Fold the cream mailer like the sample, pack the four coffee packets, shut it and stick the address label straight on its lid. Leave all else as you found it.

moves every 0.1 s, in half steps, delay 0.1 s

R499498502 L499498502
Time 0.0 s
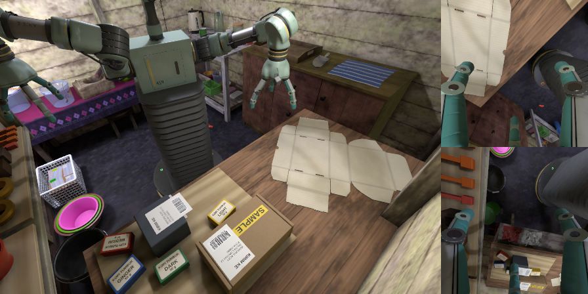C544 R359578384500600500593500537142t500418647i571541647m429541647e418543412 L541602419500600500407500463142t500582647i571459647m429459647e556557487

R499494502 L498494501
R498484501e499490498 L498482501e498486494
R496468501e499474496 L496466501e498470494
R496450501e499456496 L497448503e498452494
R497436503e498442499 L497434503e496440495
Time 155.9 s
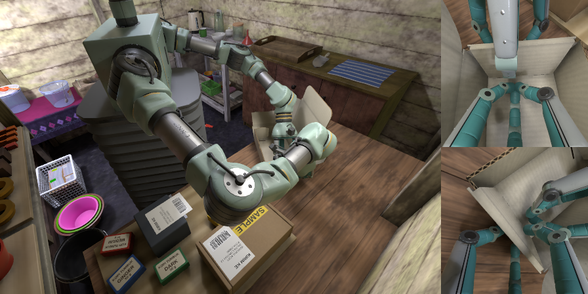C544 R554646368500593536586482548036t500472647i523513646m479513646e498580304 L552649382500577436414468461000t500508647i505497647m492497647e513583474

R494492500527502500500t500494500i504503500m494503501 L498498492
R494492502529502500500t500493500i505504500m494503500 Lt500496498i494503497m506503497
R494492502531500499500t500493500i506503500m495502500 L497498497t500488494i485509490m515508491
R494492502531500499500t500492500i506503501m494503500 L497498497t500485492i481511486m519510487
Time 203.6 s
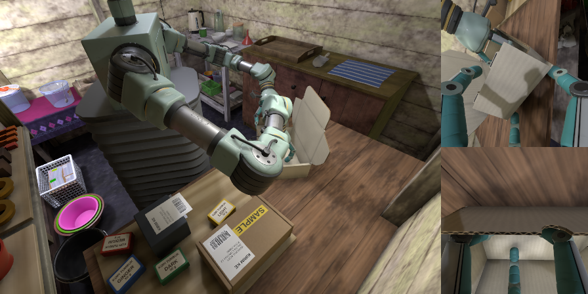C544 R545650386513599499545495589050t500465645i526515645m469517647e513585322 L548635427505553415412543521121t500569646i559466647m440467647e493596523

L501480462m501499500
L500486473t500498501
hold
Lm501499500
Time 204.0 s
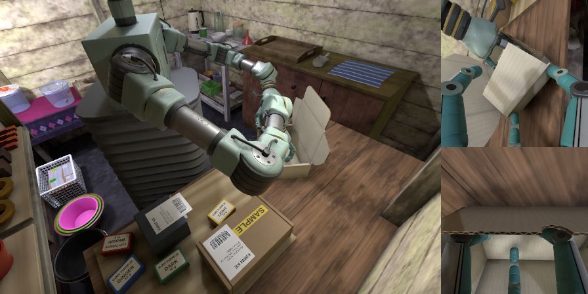C544 R545650386513599499545495589050t500465645i526515645m469517647e513585322 L548632422505553415412543521121t500569646i559466647m440466647e496594521

Lm501499500
Lt500498500
hold
L501500498504500501500m502501500
L503504495511500501500t500488501i486508501m516509501
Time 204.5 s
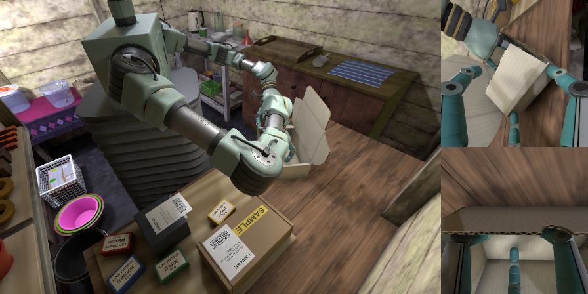C544 R545650386513599499545495589050t500465645i526515645m469517647e513585322 L548632422505553415412543521121t500568646i559466647m441466646e496594521

L502508493517500501500t500476501i471517500m530518500
L502512493521500500500t500469498i462522495m539522495
L500512492521500502500t500473496i468519492m534519492
L499510490521500502500t500481496i481511493m524512493
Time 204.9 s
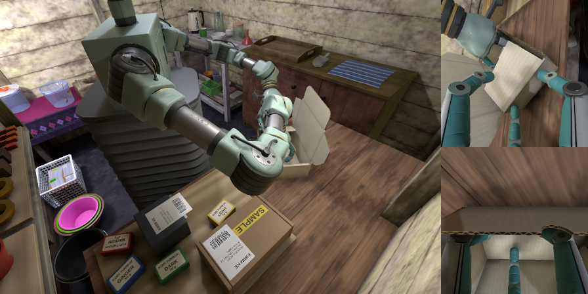C544 R545650386513599499545495589050t500465646i526514645m469517647e513585322 L549634422505560420412540525060t500543646i529483646m466483646e499590520

L500508485523500501500t500492498i494503497m512504496
L500508485525500501500t500506501i511494503m495494502
L499508482532502501500t500509502i517490505m487490504
L498506480540502503500t500519503i526485505m477484506
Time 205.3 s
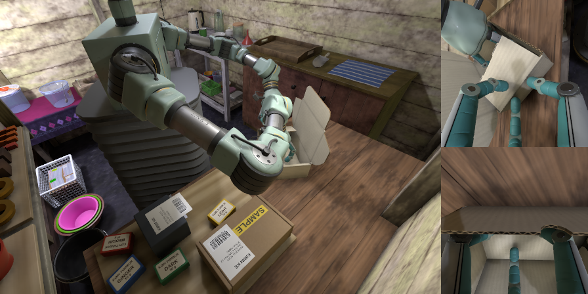C544 R545650387513599498545496589050t500465646i526514645m469517647e513585322 L549635422505570429412536529042t500536645i522487643m477490641e503584517

L501504481547502503500t500506502i512493503m486488505
L503502482553500503500t500510501i513493501m483485502
L502506485553500503500t500504500i505497500m491490500
L502512487553500503500t500505500i505497500m494494500
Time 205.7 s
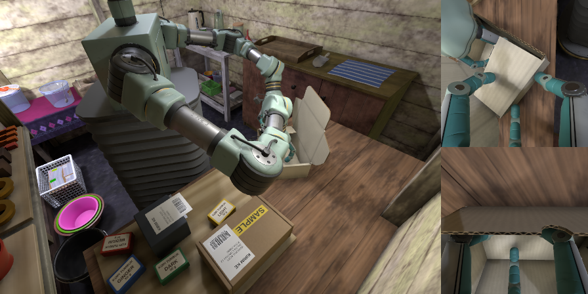C544 R545650386513599499545495589050t500465645i526515645m469517647e513585322 L549637419503585447411526538083t500549647i541476647m455474647e511572507

L502518491549500502500t500498499i497501499m502501499
L501524496540498501500t500487498i484509497m516511498
L500524500531498499500t500477496i472516493m529518494
L501524502523500499500t500470492i465520487m535521488
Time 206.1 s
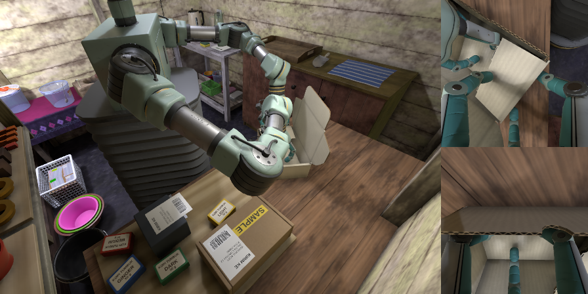C544 R545650386513599499546495589050t500465645i526515645m469517647e513585322 L549640418501595470411515543073t500545646i536479645m460477646e515566495

L501520502516500499500t500477494i475514491m525514492
L500520500513500500500t500489498i490506497m511504498
L499516498509500502500t500494500i495503500m506499501
L499514498509500502500t500494501i497502502m502497502
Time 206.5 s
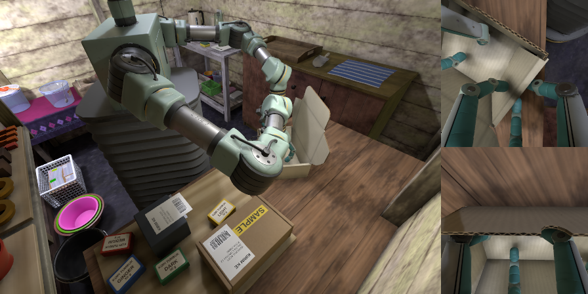C544 R545650386513599498545495589050t500465646i526514645m469517647e513585322 L549643420502598480411511544029t500527643i517490640m480493641e516565490

L499514498509500502500t500496501i499501502m501496502
L500512500509500502500t500498502i501499503m498495503
L500510500504500501500t500499501i500500501
L499508502496500499500t500498501i499501501m499497502
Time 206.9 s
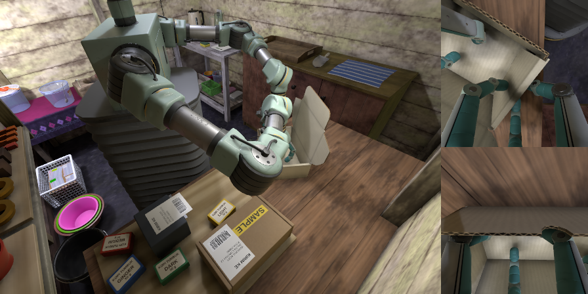C544 R545650386513599499545495589050t500465645i526515645m469517647e513585322 L549644420501599485411508545030t500525645i519489644m479490643e516564488

L497506505483500499500t500496499i495503499m503500499
L498506509466498500500i496502499m503500499
L500506513456498499500t500493498i491505497m507503498
L500504513448500499500t500492498i489506496m508504497
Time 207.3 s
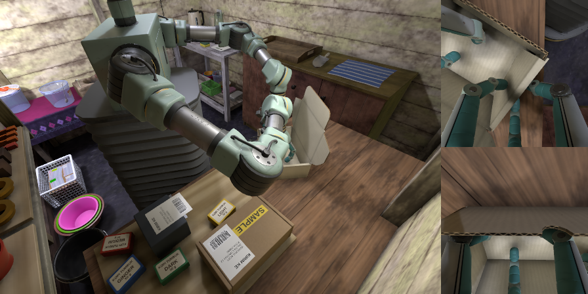C544 R545650386513599499545495589050t500465645i526515645m469517647e513585322 L549645421501597476411512544029t500523645i519489644m479489644e514568495

L499502511453500497500t500491497i488507495m510504497
Lt500493498i488507495m507502498
L501500504t500496499i490506496m503499500
Lt500499500i493505497m499497501
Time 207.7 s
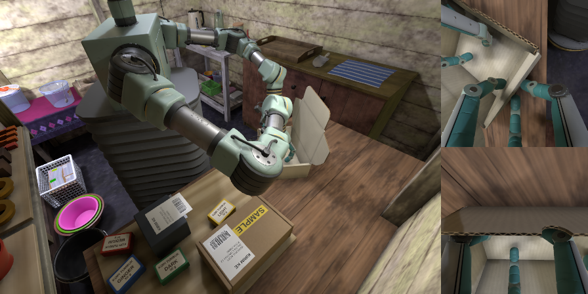C544 R545650386513599499546495589050t500465645i526515645m469517647e513585322 L548645422502589455411522540025t500520644i520487646m483493643e510576506

Lt500501501i495504498m497496502
Lt500502501i496503498m495495502
Lt500502501i496503498m496496502
L500500500496500499500t500503501i498501499m497497502
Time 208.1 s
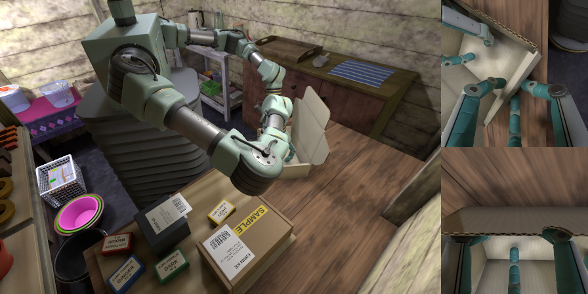C544 R545650386513599499546495589050t500465645i526515645m469517647e513585322 L549645422503589454411523540029t500521645i521488647m480489644e510576506

R498516501 L498500501492500500500t500506501i501499499m496497501
R500504500 L498500501489500499500t500507501i504498500m496497501
R502490501504500499500t500502500i502501501m503499499 L498500501489500499500t500506501i502498500
R503478503506506500500t500504500i499499500m506497498 Lm498498501
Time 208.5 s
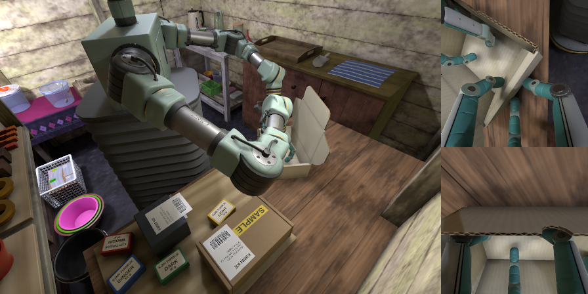C544 R545650386513599499546495589050t500465646i526515645m469517647e513584322 L549645422503587451411525539041t500527646i526485647m476486646e509578508

R504472505509514503500t500506499i496498499m509495497 L499498502496500499500
R502470506513526509500t500509498i489494497m514492496 Li498501499
R500478508515534514500t500510497i488493496m514492496
R500486508518540518500t500499501i502501502m498501502
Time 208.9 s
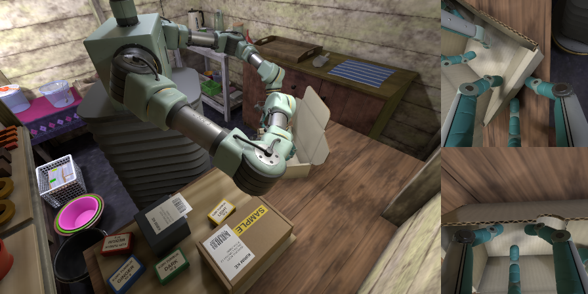C544 R546647387510599503553493585032t500473644i520512644m480511643e513582321 L549645422503586449411526538044t500529646i527485647m474485647e508579509

R503490510518542520500t500497503m493504504 Li497501499m501500500
R503490510518542520500
R503490510518542520500t500501502i501501502m498501502 L498498501i496502498
R503490510518544520500t500503499i495497499m505497499
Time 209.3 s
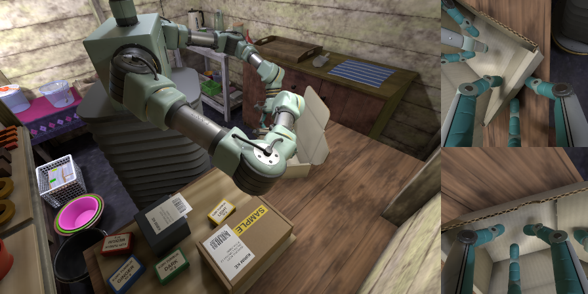C544 R547645388501599511571492570039t500472647i524514646m477513646e513581320 L549645422503586449411526538045t500529646i527484647m474485647e508579509

R503492510518544520500t500504500i498499500m503499500
R501494512518544520500t500505498i496497498m505497498 Li495502499
R501496512518542520500t500510497i490494496m510494496 Li495503499m502500499
R501498516518542520500t500502500i499499500m502499500
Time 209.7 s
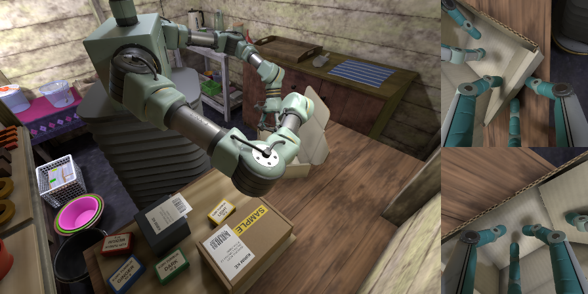C544 R547644390494598521586494550029t500477646i520511645m481511646e512582319 L549645422503586449411526538044t500529646i527484646m474485647e508578509

R501500518518544520500t500506498i492496497m508495497 Li495503499
R501502523518544520500t500498502i502502503m498501503
R501504525518544520500t500501500i498499500m502499500 Li495502499m503500500
R502506527518542518500t500509497i490494495m510494495
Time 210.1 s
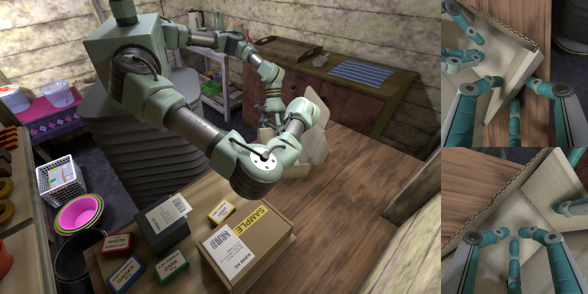C544 R548645393490594533596501529019t500481645i515509645m486508645e510583318 L549645421503586449411526538044t500529646i526485647m474486646e508579509

R500508527518542518500t500503501i498499501m502499501
R500508527518542520500
R500508527518544520500t500499503i503502504m497502504
R500508527518544520500t500503501i499499502 Lm504500499
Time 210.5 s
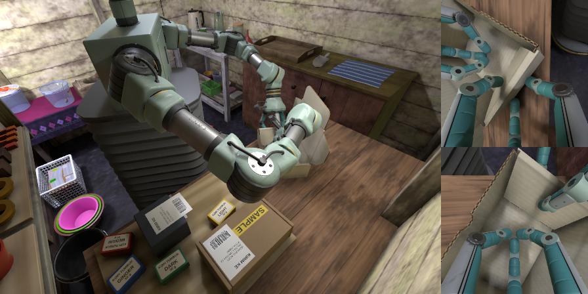C544 R548646398489589544599509506012t500484646i512507645m489506646e509586318 L549645422503586449411526538043t500529646i526485647m474486647e508578509

R500508529518544520500t500505498i494496497m507496497 Li495503498
R500508527518544520500t500503500i498499500m503499500
R502506527518544520500t500503499i496498498m504498498 Lm504499499
R500506527518544520500t500510495i489494493m511494493
